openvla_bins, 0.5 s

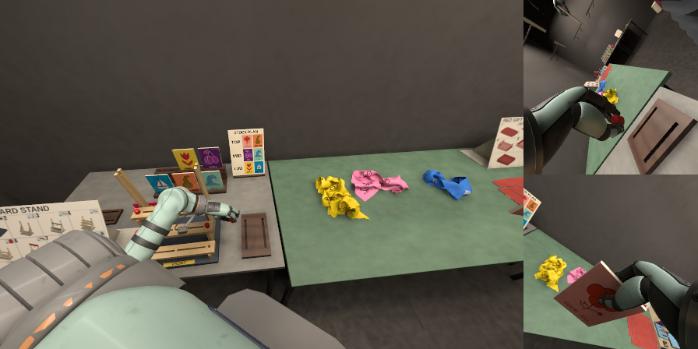R 505 1 234, 4 59 81, 22 -79 57, 3, tips 13 31 105, 21 46 106, 6 47 106. L -108 160 631, 32 54 78, -95 22 23, 11, tips 13 -26 104, 20 -50 106, 5 -50 105. Base. Head 28 44. Camera 747, 0 -71 -70

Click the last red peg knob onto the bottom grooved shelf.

128 128 128 128 128 128 0 128 128 128 128 128 128 128 128 128 128 128 128 128 128 128 0 127 127 128 128 128 128 128 128 128 136 121 177 128 128
